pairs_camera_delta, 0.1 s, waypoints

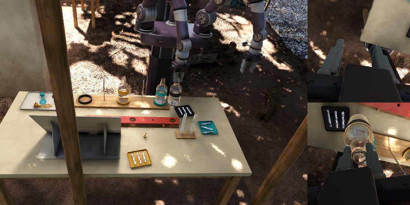R 143 -135 1472, -9 78 62, -87 25 -43, 27. L 573 -200 1527, -10 77 63, -98 5 -21, 55. Base. Camera 1071, 10 -78 -62

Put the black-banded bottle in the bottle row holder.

R: position x=-93 y=-10 z=-27 rotation rx=-1.1 ry=+10.6 rz=+8.9 grip=-10 | L: position x=+0 y=+0 z=+0 rotation rx=+0.0 ry=-0.1 rz=-0.3 | base forward=+0 left=+1 turn_left=+0.0
